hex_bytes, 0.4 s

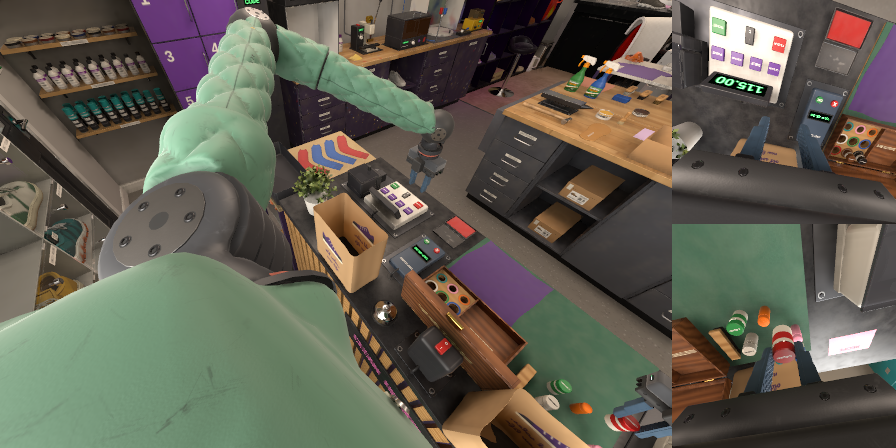R 628 678 11, -28 94 -18, 55 0 -84, 29. L 276 560 640, 0 100 0, 57 0 -82, 40. Base. Head 55 50. Camera 1694, -1 77 64, 100 1 0

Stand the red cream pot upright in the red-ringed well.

7214277A0800800800C3580C7F380C800800800A32800800800800800
